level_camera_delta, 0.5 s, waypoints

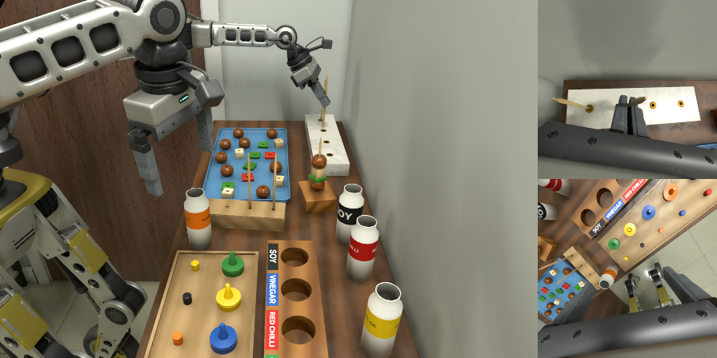R -124 290 505, 3 100 9, -47 9 -88, 110. L 161 424 1093, 56 82 -14, -24 0 -97, 4. Base. Camera 551, 0 53 85, 100 0 0

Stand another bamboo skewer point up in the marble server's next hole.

R500500500 L501520500500500500497 B500500501
